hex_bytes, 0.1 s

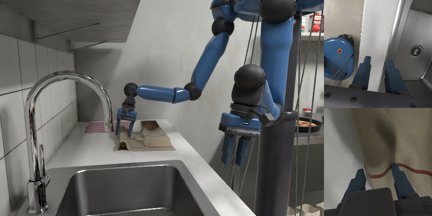R -196 332 1191, -20 98 -3, 97 20 16, 54. L 192 248 624, -17 98 -5, -97 -18 -17, 30. Base. Camera 370, 0 17 99, 100 0 0

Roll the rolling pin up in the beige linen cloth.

80180382B8008008006D7800800800800800800AF0800800800
